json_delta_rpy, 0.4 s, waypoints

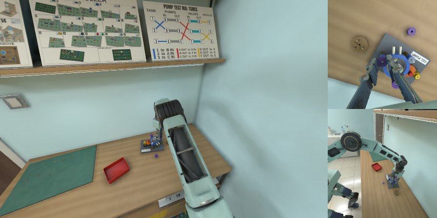R 657 124 881, 0 0 -100, -78 63 0, 23. Base. Camera 10 130 1535, 85 -5 -52, -6 -100 0

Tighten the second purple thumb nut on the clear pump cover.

{"arm": {"position": {"x": -1.2, "y": 0.0, "z": -0.8}, "rotation": {"roll": 0.1, "pitch": 0.0, "yaw": -2.4}, "grip": 0.24}}
